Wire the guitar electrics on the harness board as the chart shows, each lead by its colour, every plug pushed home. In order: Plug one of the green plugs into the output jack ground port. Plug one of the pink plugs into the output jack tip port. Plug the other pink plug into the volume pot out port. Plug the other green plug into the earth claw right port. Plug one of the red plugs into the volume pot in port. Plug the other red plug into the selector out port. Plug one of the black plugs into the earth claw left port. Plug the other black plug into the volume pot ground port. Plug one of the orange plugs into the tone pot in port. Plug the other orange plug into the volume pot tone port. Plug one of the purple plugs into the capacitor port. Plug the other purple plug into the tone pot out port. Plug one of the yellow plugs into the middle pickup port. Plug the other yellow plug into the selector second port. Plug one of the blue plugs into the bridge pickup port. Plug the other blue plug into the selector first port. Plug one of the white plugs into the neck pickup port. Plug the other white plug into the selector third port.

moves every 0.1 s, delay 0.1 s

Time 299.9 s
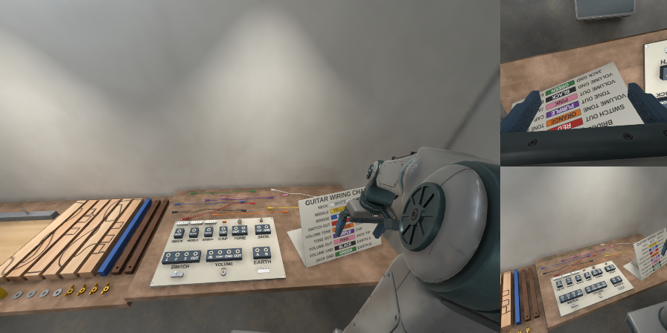C533 R587621334500600500400500504110e546528264

hold
B505500502
B517500508
B533501517
B548501525
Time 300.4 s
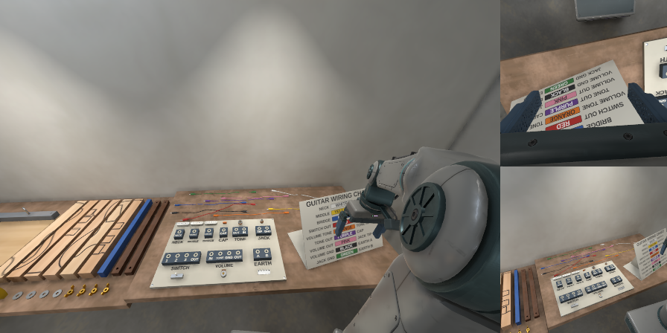C532 R587621334500600500400500504110e546528264

B557502529
B559501528
B553501526
B542501519
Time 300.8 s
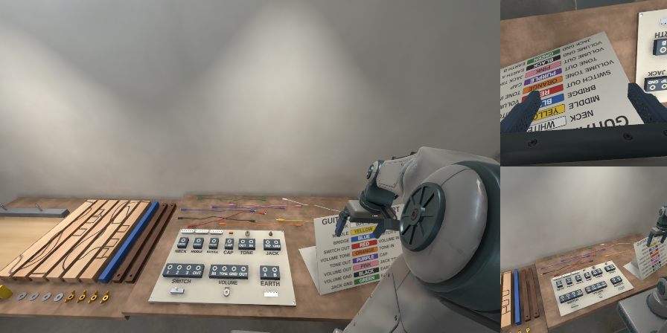C533 R587621334500600500400500504110e546528261

B526500514
hold
hold
hold
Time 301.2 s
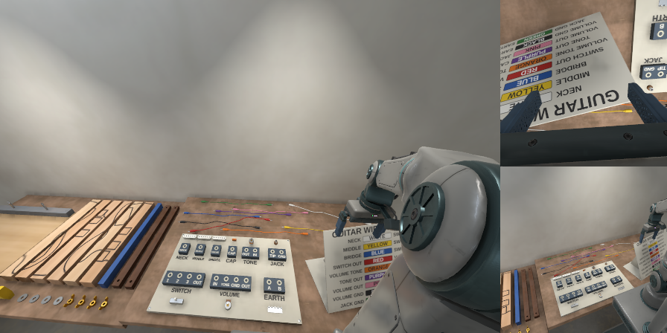C533 R587621334500600500400500504110e546528264

hold
hold
hold
hold
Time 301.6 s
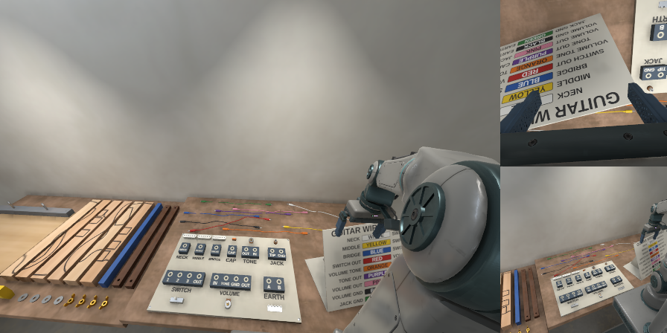C533 R587621334500600500400500504110e546528264

hold
R485497511501505502460
R470493521503511503460
R457490530503515504460
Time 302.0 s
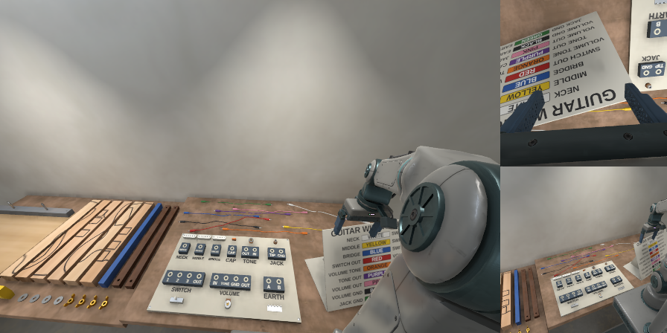C533 R583620336498600501400498509087e545528265

R453489533503516504460
R451489535502517504500
R451490535500517502500
R452490534499517500500
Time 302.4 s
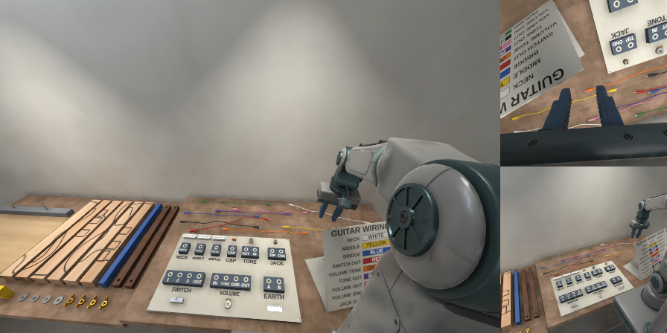C533 R565616349495600505405493531031e544528266

R452492534499517499500
R452493534500518499500
R452495534501518499500
R451497534503517500500
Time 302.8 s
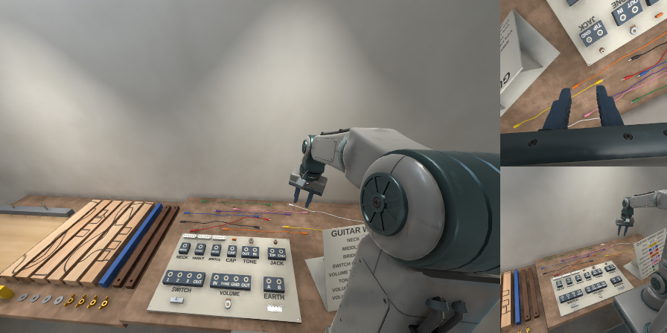C533 R546613362497600505415495553031e543529274

R451498535504517500500
R451499534505517500500
R451500535506517500500
R451501535507517501500
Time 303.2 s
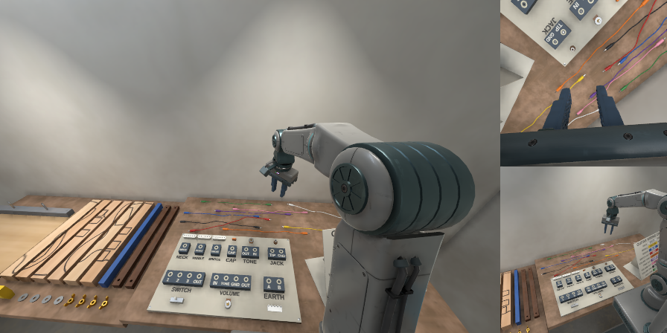C533 R526612376500599510430493571031e540532285

R451500535508517501500
R451500535509516502500
R450500535510516503500
R450500535510515504500
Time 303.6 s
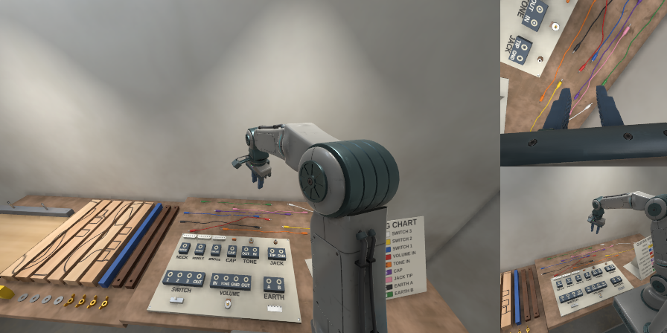C533 R506612390501598521448483583031e534536295

R450500535510515505500
R450500535509515507500
R450500535509514509500
R450500536509514511500
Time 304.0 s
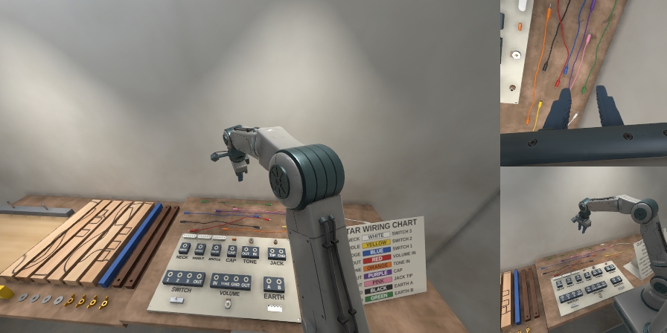C533 R486612404500595532468469590031e524542305

R450500536508513513500
R451502535506513515500
R453505534505512516500
R457512532503512517500
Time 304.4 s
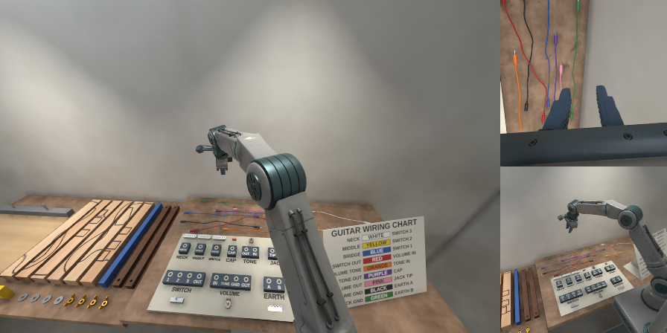C533 R466612418490590542492457590031e514552315

R460519529502511518500
R467529524501510518500
R473535520500509519500
R481537515498508519500
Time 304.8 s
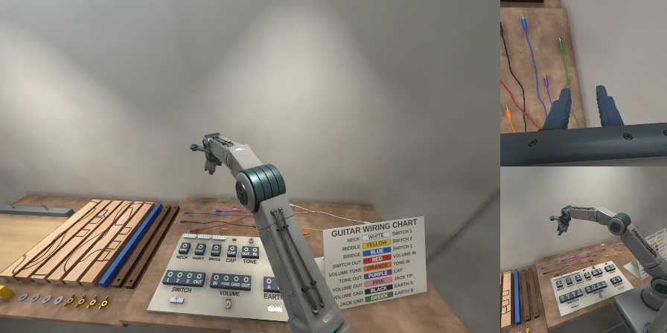C533 R450621428475585546516457589031e508564324

R486536512497508519500e512516518
R489535510496507519500e515515518
R489536509495507520500
R487540510495507519500
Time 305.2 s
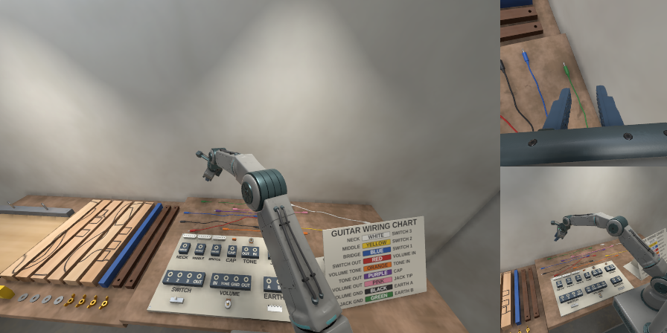C533 R443636433459579545535468588031e510572331

R485546511495509518500
R483550512496510516500
R482552512496511514500
R481554513496511513500
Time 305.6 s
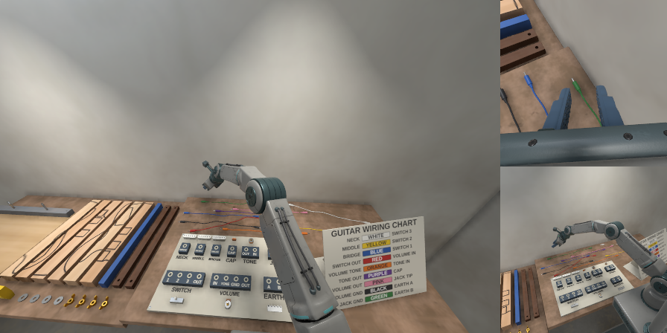C533 R437654438447571546552484584031e512583339

R481553512495511512500
R483549511496509510500
R486540509498506507500
R492524506
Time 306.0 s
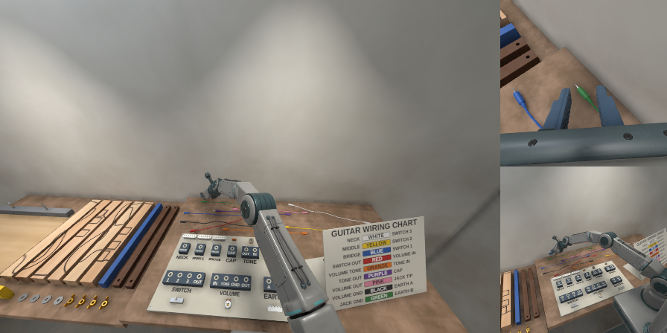C533 R430675443443565549564498576031e508602344

hold
hold
hold
hold
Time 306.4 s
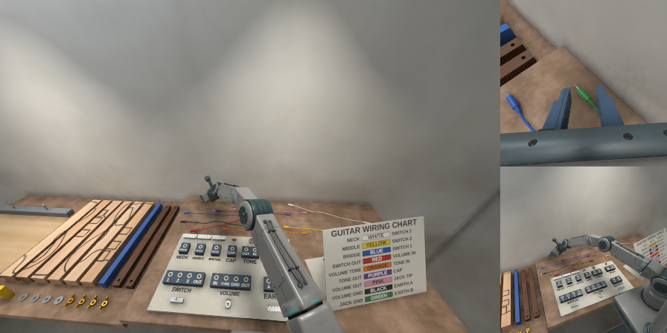C533 R428679444442564550565500576031e506609345

R496509503500500501500
R492518506
R490527508
R490525508
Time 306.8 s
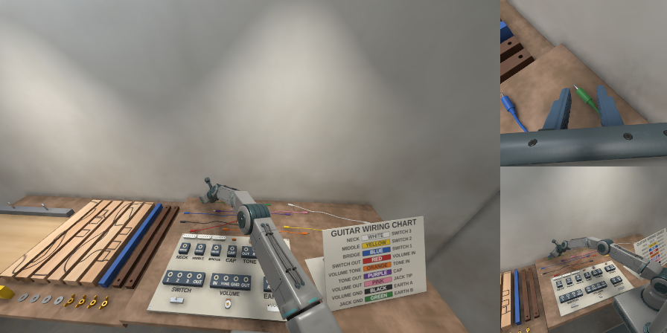C533 R426683445442564550565500576031e505615345

R493524506
R495521503
R498515500e493540491
R500506500
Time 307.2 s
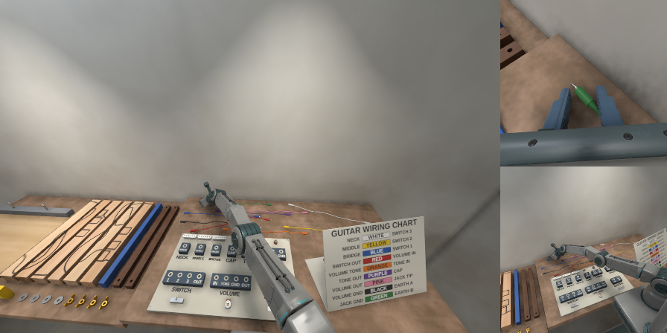C533 R424692448442564550566500576031e499637342

R500506500500500500469
hold
hold
hold
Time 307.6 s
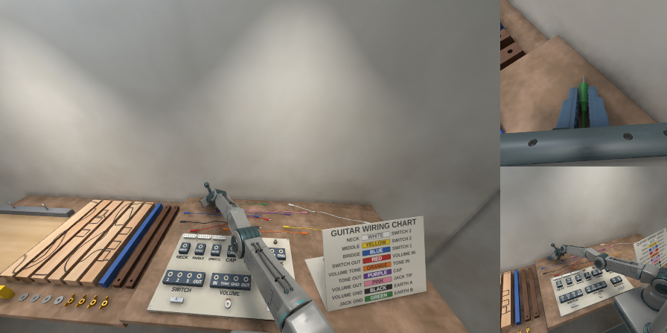C533 R424692448441563551566500576011e498641341

hold
hold
hold
hold
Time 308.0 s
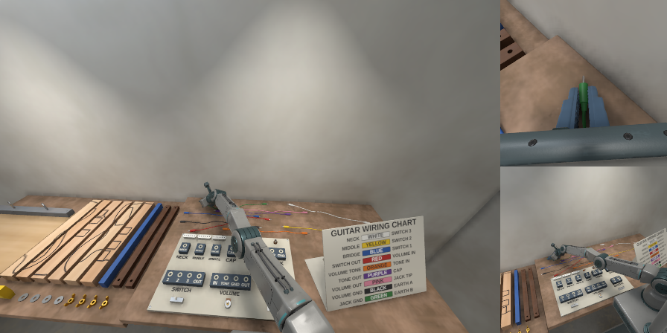C533 R424692448441563551566500576011e498641341

R502499498499500498500
R506492495499500496500
R509484492499500495500
R514477488500499493500
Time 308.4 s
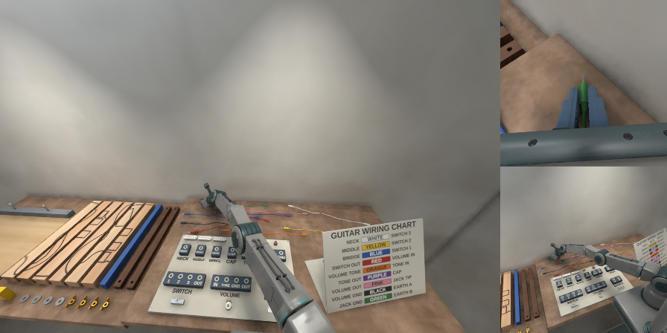C533 R425693446443565550565499576011e499636342

R522476479499498488500
R531476470498498483500
R539478463496498480500e498428480
R542484461496497479500e494441474
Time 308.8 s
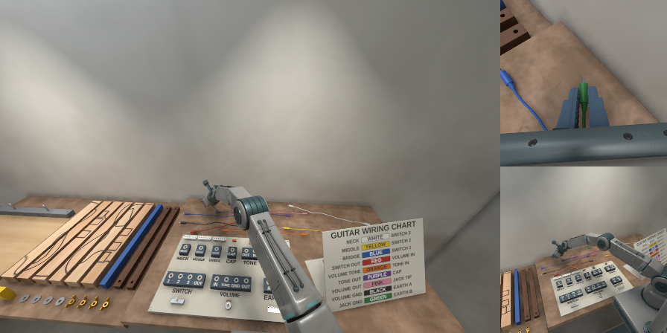C533 R434683437454575548563488577011e502605343

R542490460495496479500
R541488460495496480500
R541490460494496480500
R540491461494496480500
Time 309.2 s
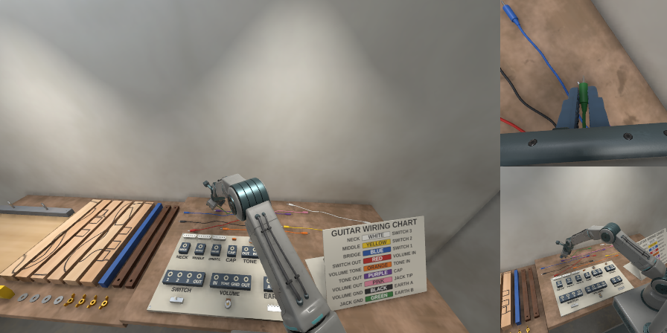C533 R451676421474587542554477581011e500580332

R540491461493495480500
R540491460493495480500
R540492460492495480500
R539493460492495481500
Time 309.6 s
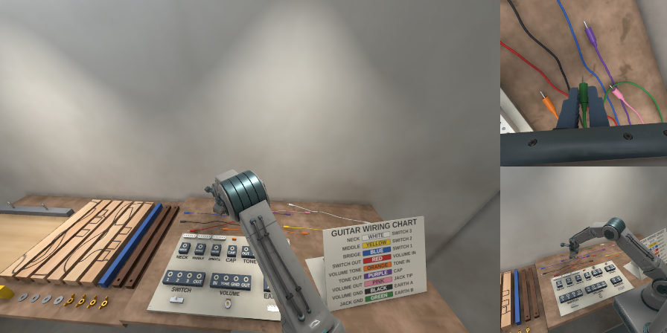C533 R467673406496594533541471587011e497568322

R540493461491495481500
R540494461490495481500e497485483
R539495461490495481500
R539496461489495482500
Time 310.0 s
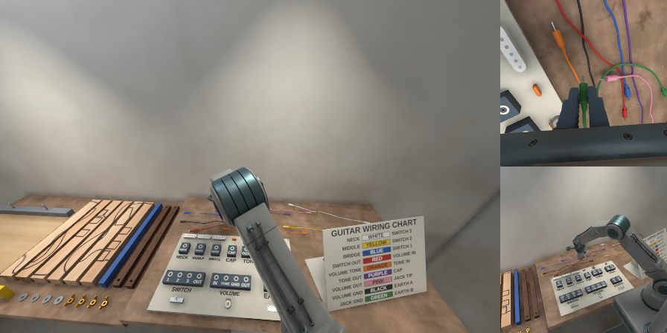C533 R483671390518596523527473592011e495561313

R540496461489495483500
R540497461488495483500
R540498462488495483500
R541500463487495483500
